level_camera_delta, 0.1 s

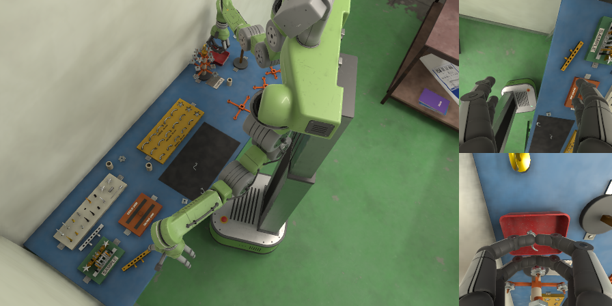R 59 1453 1380, -9 98 -18, 89 0 -46, 0, tips 18 -7 130, 18 7 131, -18 6 129, -18 -5 130. L -90 1293 285, 0 100 0, -93 0 38, 126, tips 18 74 147, 18 -74 147, -18 -74 147, -18 74 147. Base. Camera 1505, 8 88 47, 100 -9 0

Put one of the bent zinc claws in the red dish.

R500507500501500500500t500507495i500487492m500489494r500511493 L500500500500500500500 B500500500
